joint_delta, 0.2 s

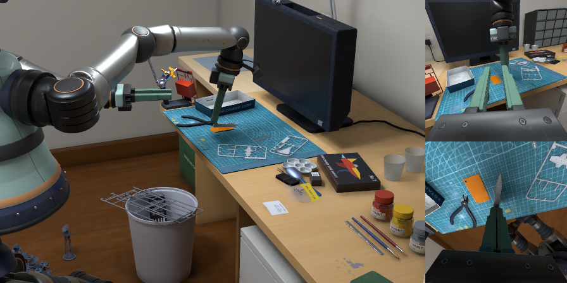R joints 101 -6 111 48 -106 -96 -152, 550 -334 55, -11 22 -97, -92 -40 1, 0. L joints 83 8 -107 86 130 25 137, 514 -209 115, 47 -88 0, -88 -47 0, 22. Torso joints 142. Camera -1091 -1053 780, 84 37 -41, 41 -91 0

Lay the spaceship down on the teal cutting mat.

R481510503493508516500500 L500500501499498498502500
